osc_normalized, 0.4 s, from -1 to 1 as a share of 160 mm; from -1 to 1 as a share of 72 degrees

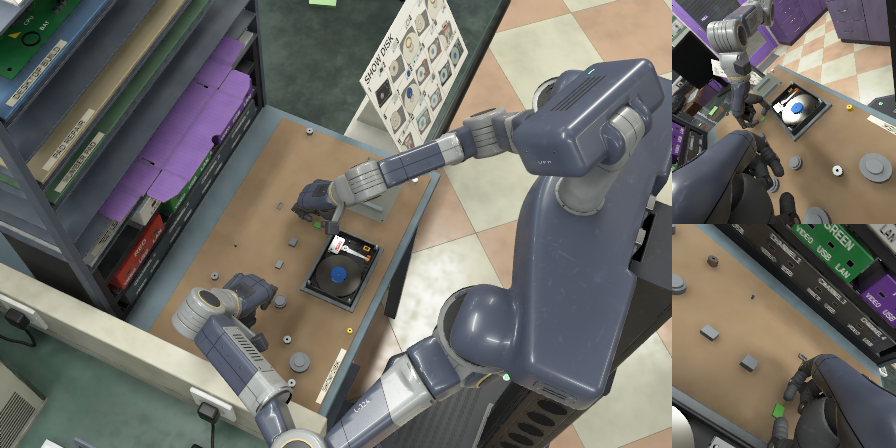R 475 -78 891, -9 0 -100, 100 0 -9, 11, tips 17 29 106, 18 64 108, 6 44 65, -10 42 57, -21 41 52. L 468 199 984, -1 0 -100, 17 98 0, 10, tips 17 -29 106, 18 -65 107, 6 -43 74, -10 -40 66, -21 -39 60. Base. Camera 129 654 2359, 18 -45 -88, -91 -42 3

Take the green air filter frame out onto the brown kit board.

[0.001, 0.006, 0.221, 0.000, 0.000, 0.000, 0.77, 0.000, 0.012, 0.003, -0.001, -0.008, -0.001, 0.000, -0.007, 0.025, 0.001, -0.001, 0.021, -0.006, -0.001, 0.014, -0.002, 0.001, 0.001, 0.000, 0.000, 0.000, 0.80, 0.000, 0.000, 0.000, 0.000, 0.000, 0.000, 0.000, 0.000, 0.000, 0.000, 0.000, 0.000, 0.000, 0.000, 0.000, 0.000, 0.000, 0.000]
